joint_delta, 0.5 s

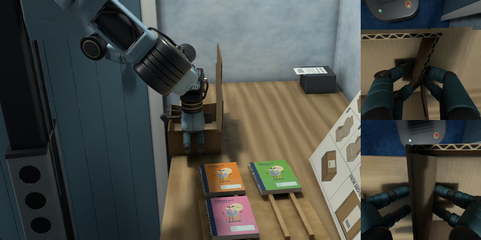R joints 45 25 -94 90 47 -69 -6, 347 -59 8, 0 1 -100, 15 99 1, 34, tips 19 -24 110, 19 27 111, -19 26 111, -19 -25 110. L joints -1 14 -29 98 6 -84 -71, 383 148 21, 13 3 -99, 19 98 6, 0, tips 18 -3 123, 19 -17 131, -19 -5 131, -19 9 132. Torso joints 870. Base. Camera 189 -1175 610, 10 91 -40, 99 -13 -5

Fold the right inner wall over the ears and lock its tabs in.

R482556515535504585472469t500514490i500476484m500477484r500521486 L497498493488484519509500t500487490i500506501m500513493r500482492 T499 B500500500
